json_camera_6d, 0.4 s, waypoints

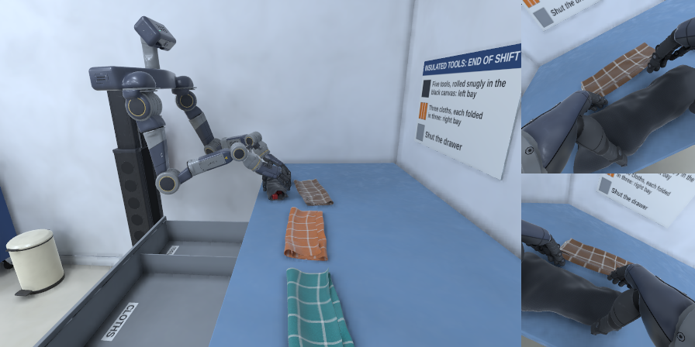R 69 58 1206, 22 83 51, 97 -16 -16, 89, tips 14 -5 125, 21 99 126, 4 98 126, -13 99 122, -27 97 106. L 77 36 1348, 1 100 5, -99 0 12, 96, tips 15 12 123, 21 -105 124, 4 -105 125, -13 -106 122, -28 -104 102. Base. Camera 1282, -4 -95 -30
{"right": {"position": [0.069, 0.058, 1.206], "rotation": [0.053, -0.533, 0.844, 0.974, -0.160, -0.162], "gripper": 0.089, "thumb": [0.014, -0.005, 0.125], "index": [0.021, 0.099, 0.126], "middle": [0.004, 0.098, 0.126], "ring": [-0.013, 0.099, 0.122], "little": [-0.027, 0.097, 0.106]}, "left": {"position": [0.077, 0.036, 1.348], "rotation": [-0.117, 0.048, -0.992, -0.993, 0.004, 0.118], "gripper": 0.096, "thumb": [0.015, 0.012, 0.123], "index": [0.021, -0.105, 0.124], "middle": [0.004, -0.105, 0.125], "ring": [-0.013, -0.106, 0.122], "little": [-0.028, -0.104, 0.102]}, "base": [0.000, 0.000, 0.000]}

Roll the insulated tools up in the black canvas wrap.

{"right": {"position": [0.070, 0.080, 1.212], "rotation": [0.075, -0.536, 0.841, 0.988, -0.073, -0.136], "gripper": 0.089, "thumb": [0.015, -0.005, 0.125], "index": [0.021, 0.099, 0.126], "middle": [0.004, 0.099, 0.125], "ring": [-0.013, 0.099, 0.122], "little": [-0.027, 0.099, 0.106]}, "left": {"position": [0.078, 0.040, 1.349], "rotation": [-0.128, 0.048, -0.991, -0.991, 0.041, 0.130], "gripper": 0.096, "thumb": [0.015, 0.012, 0.123], "index": [0.021, -0.106, 0.124], "middle": [0.004, -0.106, 0.126], "ring": [-0.013, -0.106, 0.122], "little": [-0.028, -0.104, 0.103]}, "base": [0.000, 0.000, 0.000]}
